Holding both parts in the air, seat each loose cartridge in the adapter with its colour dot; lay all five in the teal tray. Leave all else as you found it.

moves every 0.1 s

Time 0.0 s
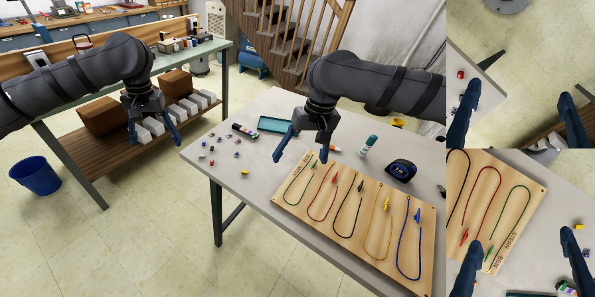C544 R555609348500600500400500503124e619545294 L447605363500600500400500503124e382556313

R500500500500500500460 L500500500500500500460
R498501502500496500460 L502501502501504500460
R495502504500490500460 L504502504504511500460
R490504509500480500460 L508504509507522501500
R484506514500468500460 L512507514512535502500
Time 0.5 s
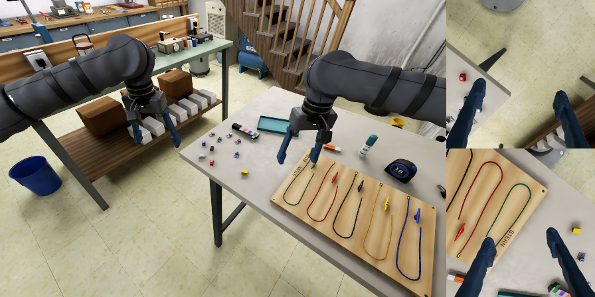C544 R553610350500600500400500491084e617546295 L449606364500600504401499516098e382557314

R478507519499459500460 L516509519515545504460
R476509522499453500460 L518511522517551507460
R475509523500451501460 L519511523518553509460e510535503
R475510523500450501469 L520511523519553512460e511537502
R475510522500450501500 L520511522519553514500
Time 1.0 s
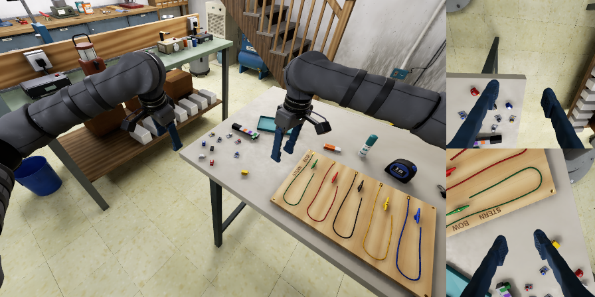C544 R544613358500600499425499434044e608554302 L456610373500596526434481572058e385568315

R474510522500449501500 L519511522519552517460
R474511522500449501500 L519511522519552520476
R475511523501449501500e465527515 L520511522519551522500
R474511523501450501500e464527513 L520511523519550525500
R474511522501450501500 L520512523519548527500
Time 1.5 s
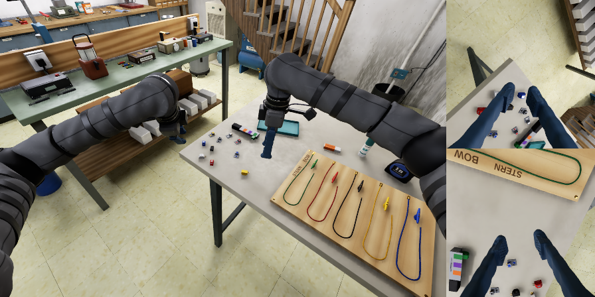C544 R534617367499600498483498401040e594563309 L463615381501587549502451587021e390581315

R474511522501450501500 L520512522520547530500
R475512523501449501500 L519512522520545532500
R475512523501449502500 L519512522520544534500
R475513523501449502500 L520513522519542536500
R474514522501450502500 L520513522519540538500
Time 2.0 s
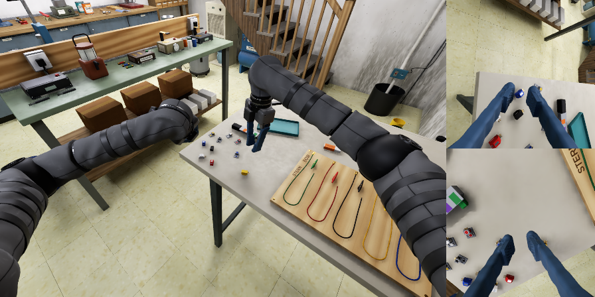C544 R525622376499600497549498413021e578571313 L471619390501572569568449552021e394588314

R474515522501450501500 L520515521520538540500
R475516522501450501500 L519516521519536541500
R476518522501451502500 L519517520519533541500
R479518519501458502500 L516518518516527536500
R484517514502468501500 L512517513513521529500
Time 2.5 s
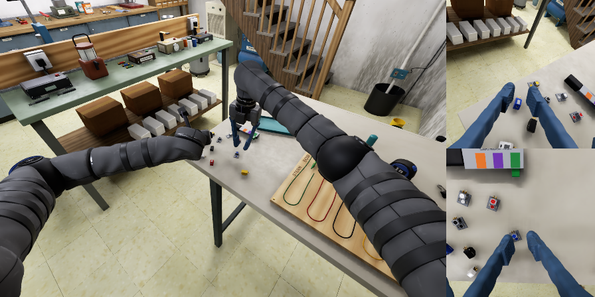C544 R515628384498600495591500458021e559573315 L478626398502555584599488506021e397590316

R490513509502480500500 L508514509508513519500
R495508506502489500500
L502505502502503504500
hold
hold
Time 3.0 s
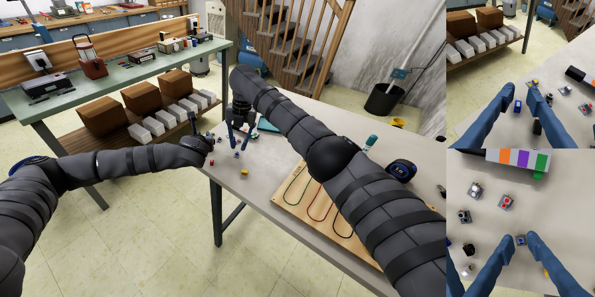C544 R513631386499600497596500471021e554573314 L479628400502550587600500497021e399590317

hold
R500501500
R499506501 L500506500
R499512501 L500512500
R499517501 L500517499
R500518501 L500518499500501500500
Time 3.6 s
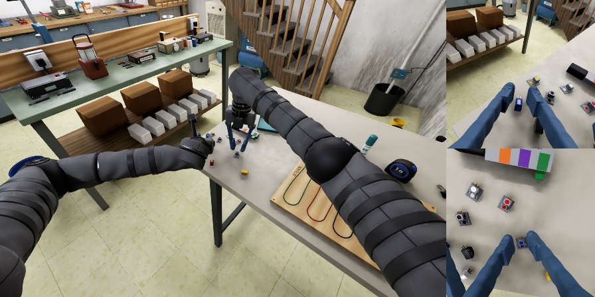C544 R513634386499600497596500471021e553574314 L479631400502550587600500497021e399591316

R500516501 L500515500
R500512500 L500511500
L500507500
R500503500500500500479 L500503500500500500479
hold
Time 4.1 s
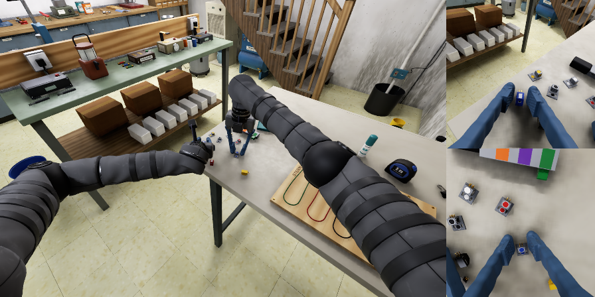C544 R513638386499600497596500471021e552576314 L479635399503550587600500496021e399593315

hold
L500500500
hold
hold
R500499500 L500499500
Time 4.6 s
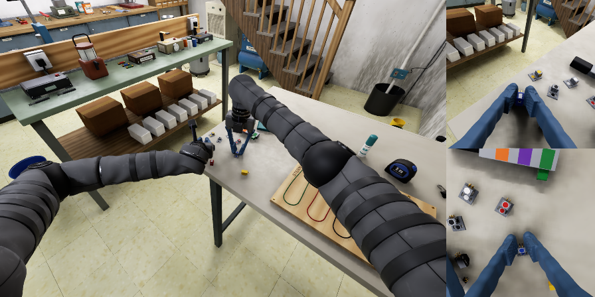C544 R513638386499600497596500471010e552575314 L479635399503550587600500496010e399593315

R500495500 L500491500
R500490500 L502481498
R501481501500501500500 L509468489500504500500
R502473501501502500500 L519461478501509501500
R506467503502505500500 L531463465503517502500e489483501
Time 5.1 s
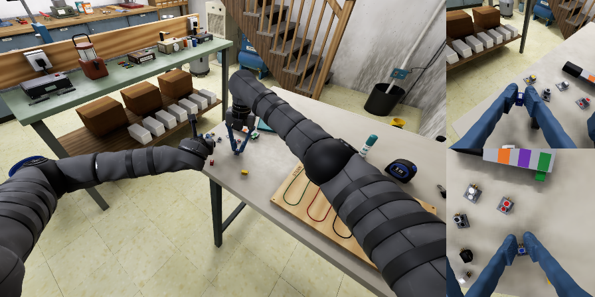C544 R513633386499600497595500470010e553574314 L481628397506550587600501493010e398590316

R510466505504508501500 L542470456504523502500
R514469508506513501500 L549480450506528502500
R515473507508517502500 L553485450507530502500
R512480501508517502500 L557491455507528502500
R507486493507514502500 L557493465507524501500
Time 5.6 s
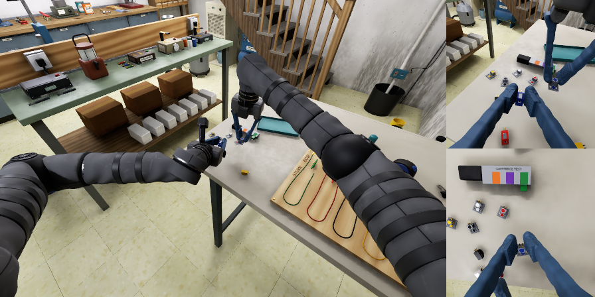C544 R518622388497600506589505455010e563572315 L499619379533544584592506461010e395587316

R501493488505509501500 L548495482505516500500
R497497488 L534497497503509500500
R496500491 L519498505
hold
hold
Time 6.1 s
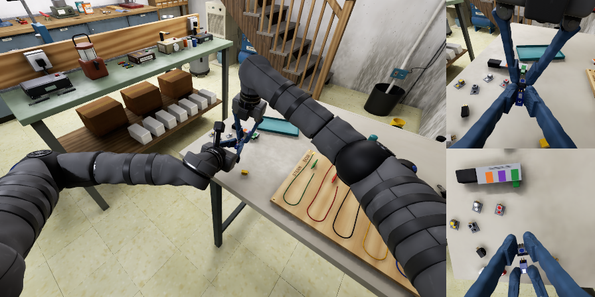C544 R518620385497599510585508449010e569575314 L513618376544540580585508449010e400587319

hold
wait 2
L501500500
L502500501
L503500503
L504500504501500500500
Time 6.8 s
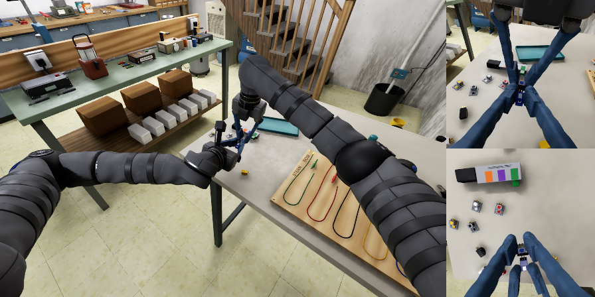C544 R518620385497599510585508449010e569575314 L513618377544540580585508449010e401587319

L504500505
L503500505
L502500504
L502500504
L502499504
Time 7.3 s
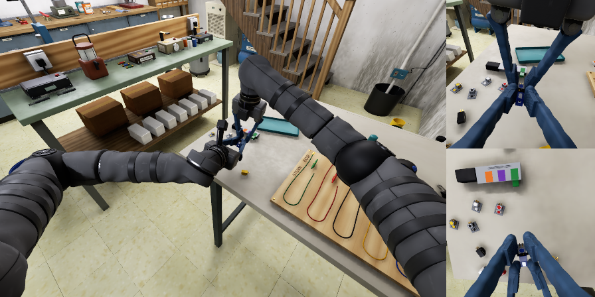C544 R518620385497599510585508449010e569575314 L514618378544540580585508449010e402587320

L503499505
L503499505
L504498506
L504498507
L505497507
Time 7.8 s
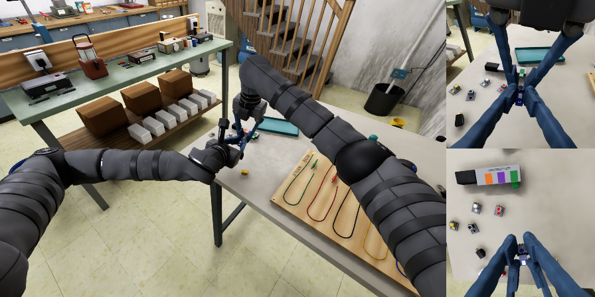C544 R518620385498599511585508448010e569575314 L515618379544540580585508448010e403587320

L504497507
R497500498499500501500 L504497506
hold
L502498504
L501498503
L499499501
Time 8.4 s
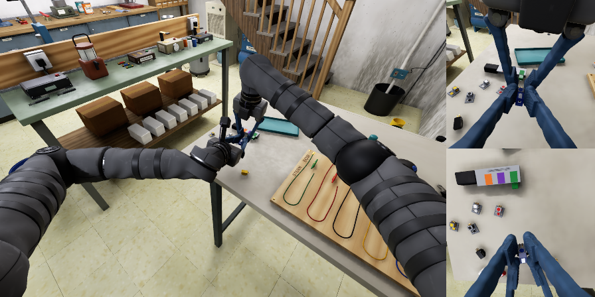C544 R518620385498599510585508448010e569575314 L516617380544540580585508448010e404586321

L498500499
L497501498
R498501498 L497501497
hold
hold
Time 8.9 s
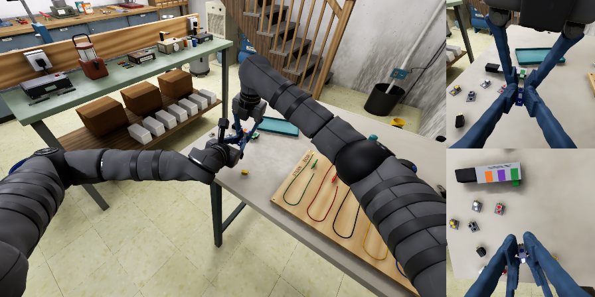C544 R517620385497599510585508448010e569575314 L515617380544540580585508449010e403587320

hold
R501500500500500500511
hold
L500500500
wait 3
R500499501
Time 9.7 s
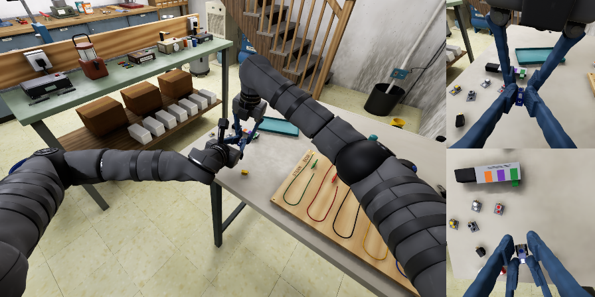C544 R518620384497599510585508448021e569575314 L515617380544540580585508449010e403587320

R502493504
R506485507
R512479508500496500500
R519479505500490499500
R535484498499475497500
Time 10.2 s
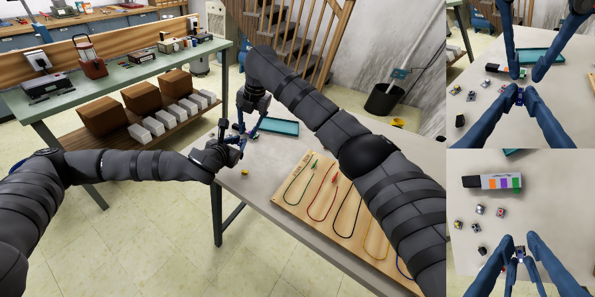C544 R522614387497599510588507453021e570571314 L515617380544540580585508449010e403587320

R551492489499460496500
R563501481498448495500 L504500505499500500500
R568508475497441495500 L510499513498500500500
R568513471497438495500 L522500530496500500500
R567517469497437496500e554520475 L533502546495501500500
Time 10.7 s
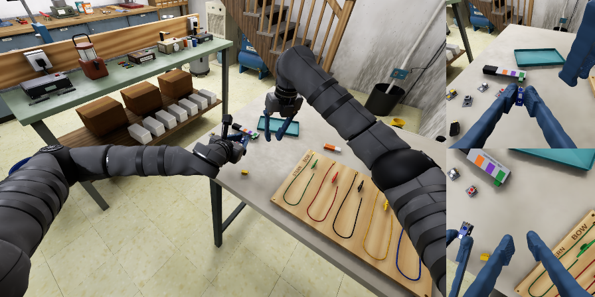C544 R545615379498600506598501522021e587577309 L519617385544542579585507448010e406586322

R565519468496438497500e553517473 L541505559495500500500
R562520469496441497500e551511472 L545507565495500500500
R551517473496451498500 L547509568495500500500
R538514480497463499500 L547511569495500499500
R523508488498477499500 L546514567495500499500
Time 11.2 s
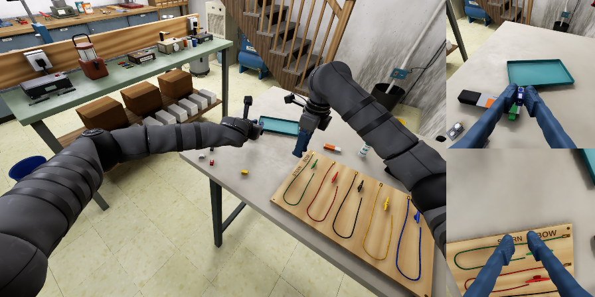C544 R566622368499600501562500578021e605582299 L536621410545547576585503448010e427581330

L542518563495500499500
L533518550
L523517535498500500500
L513513519
L506508509
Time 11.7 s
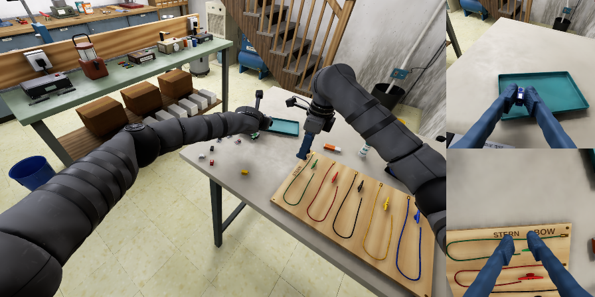C544 R568623367500600500557500582021e607583298 L547627426545550574585501448010e450578331

hold
hold
hold
hold
L500505500
L500511500
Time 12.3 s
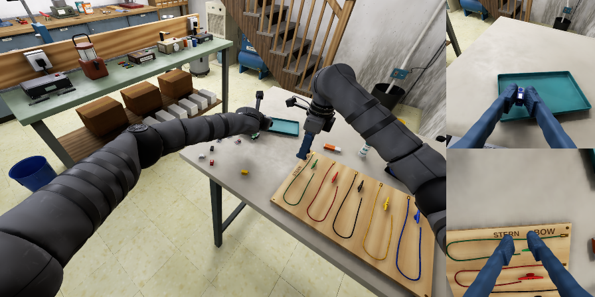C544 R568623368500600500557500582021e607583298 L548629427545550574585501448010e452578330

L500515500500500499500
L500515500
L500512500
L500509500
L500506500
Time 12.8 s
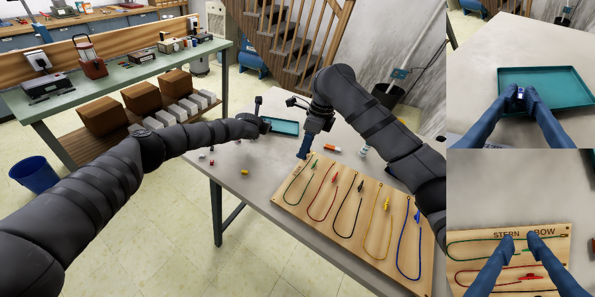C544 R568623367500600500557500582021e607583298 L548633427545550574585500448010e453581329

L500503500500500500510
L500501500500500500509
hold
hold
L500499500
L500490500
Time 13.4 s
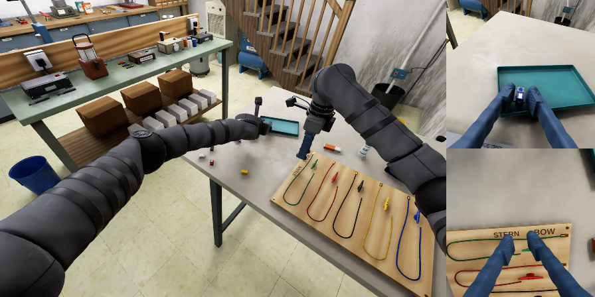C544 R568623367500600500557500582021e607583298 L548634427545550574585500448019e453582329

R499500499 L498480499499499499500
R495500499500499500500 L485470497492495491500
R489501498500498500500 L472467495484489482500
R479501497500495500500 L461472493475483472500
R469501496500494500500 L457480492469478466500
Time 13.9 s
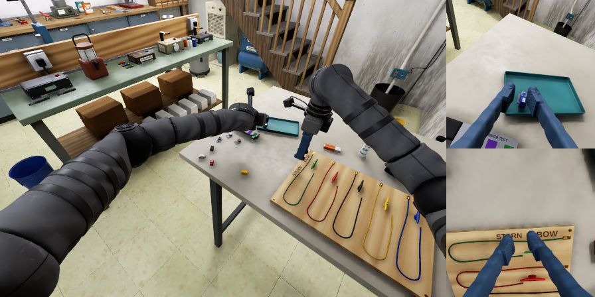C544 R565623367500600500555500583021e606583298 L541624425546552572588481457019e443578331

R463501495500492500500 L457488491465475463500
R460501495500492500500 L458494491464473463500
R458502494500491500500 L459497491463471464500
R458502494500491500500 L460499492462470465500
R458503494500491501500 L461500492462469466500e469502494
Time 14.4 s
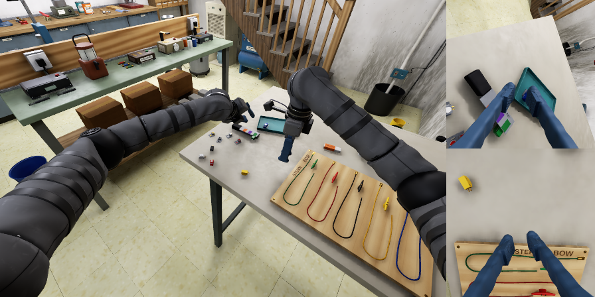C544 R550623365500600500546500589021e599584302 L525621422549561562572432509019e427581330

R458503495500492501500 L461501492461468467500
R458504494500492500500 L462502492461467469500
R458504494500492500500 L462503492461467470500
R458504494500491500500e472506508 L462504492461466471500
R459505494500491500500 L462506492460465473500
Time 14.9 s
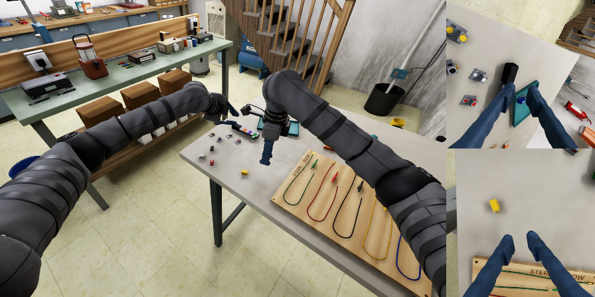C544 R534625363500600500536500593021e590585306 L510622419552568551523431569019e417581327

R458507494500491500500 L463507492460464474500
R459508494500492500500 L463508492460463476500
R460510495500492500500 L464510492461464478500
R464512495500493501500 L465511493463465480500
R472512496500494501500 L472513494469471484500
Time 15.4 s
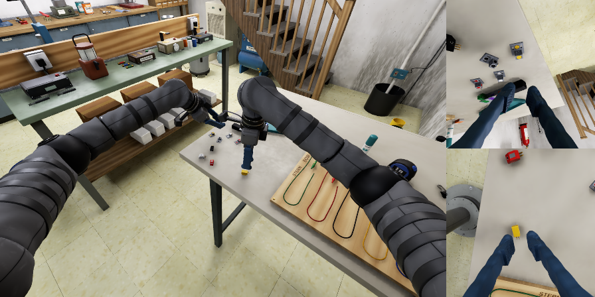C544 R518628361500600500525500597021e578588308 L496626416554575539466477591019e409581325

R481512497 L480513496477479489500
L489511497486488494500
R496505500500499500500
R499502500
hold
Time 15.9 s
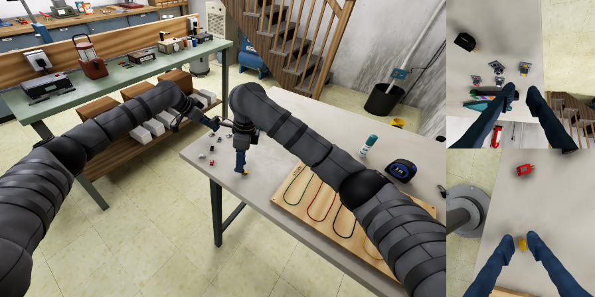C544 R513631360499600500522500598021e575590308 L491629415555577533448500586019e408581324

hold
hold
R499506500 L499506500
R499513500 L499512500501499500500
R499518500 L499517500
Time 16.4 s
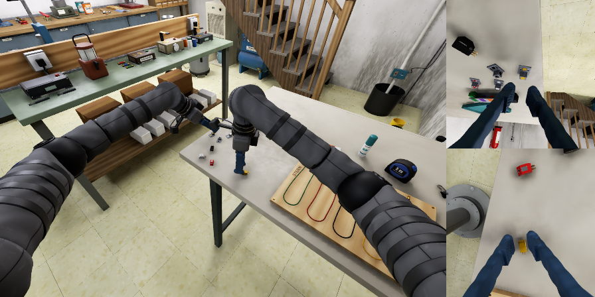C544 R513633360499600500522501598021e574591308 L490631415555577533448500585019e408582324

R499519500e494517493 L500518500
R500516500 L500515500
R500512500 L500512500
R500507501501500499500
R500504500501500499479 L500503500500500500481
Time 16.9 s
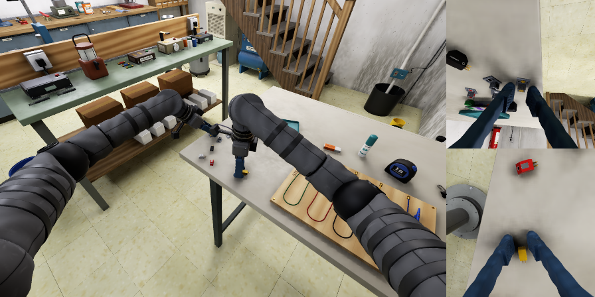C544 R513638360500600500521500598021e572596306 L490636415555576534447500585019e408585323

hold
R500500500500500500500
hold
hold
hold
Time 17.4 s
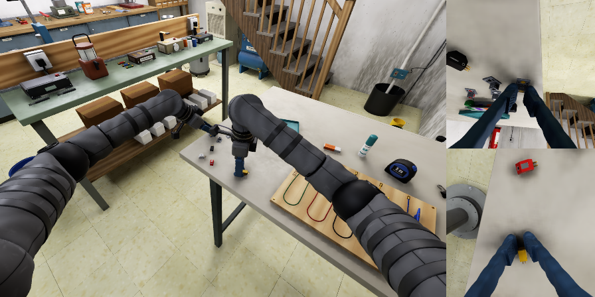C544 R513638360500600500521500598010e572596305 L490636415555577534447500585010e408585323

R500498500 L500499500
R500490500 L500495500
R501478500500502501500 L500490500
R503463501501512504500 L502481500
R505453501501525507500 L504473499
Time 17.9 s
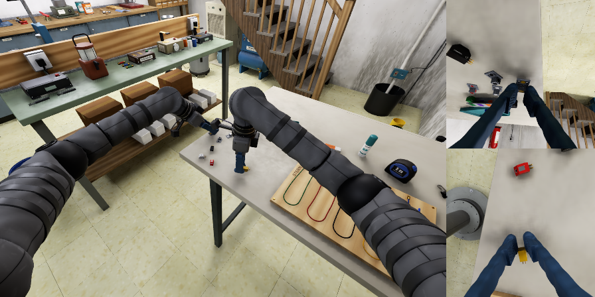C544 R513631360498600501527500596010e574593307 L491633415555576534447500585010e408584323

R506452502500539512500 L508468498498498498500e497483504
R507457502499548515500 L512466496497495495500
R506463502497553517500 L516466495494492491500
R506467502495554518500e533491493 L519467494493489487500
R505470502492555519500e531495491 L521468494491488485500
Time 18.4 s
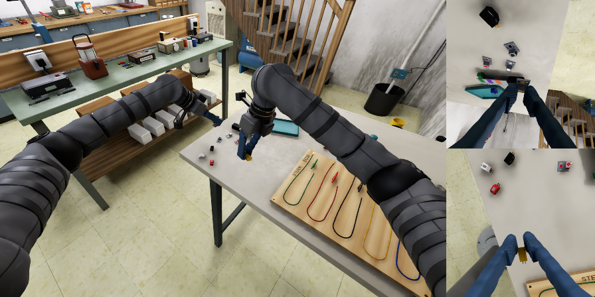C544 R516616361480598506579512561010e587584307 L496620413559573535440510580010e407579325

R505473503490555520500 L522469494490487483500
R505474503488554521500 L522470494490487483500
R506474503486553522500 L522472494489486482500
R506474502484552522500 L521473493489487482500
R506475502482551523500 L521474493488487482500
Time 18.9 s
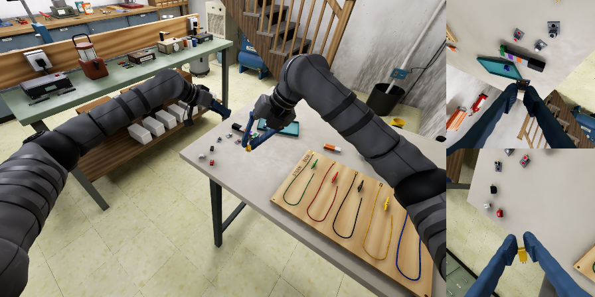C544 R518606362460591512590542491010e598582303 L504609411568564537432535565010e406578324

R505476503479550524500 L521475493488488482500
R505476503477549524500e524503485 L521475494487488482500
R506476503475547525500 L521476494487489481500
R506476503473546526500 L520476493487490481500
R506476503471544526500 L520477493486490481500
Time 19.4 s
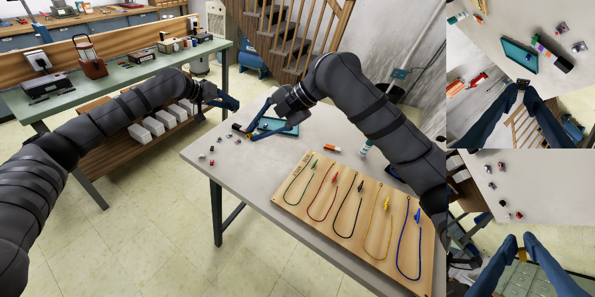C544 R520596363441579518547551428010e608583297 L512599408576553538435561546010e405578324

R506476503469543527500 L520476493486490482500
R506477503467541527500 L520476493486491482500
R506477503465539528500 L520476492486492482500
R506477503464537528500 L520477492485492482500
R506476504462535529500 L520477492485493481500
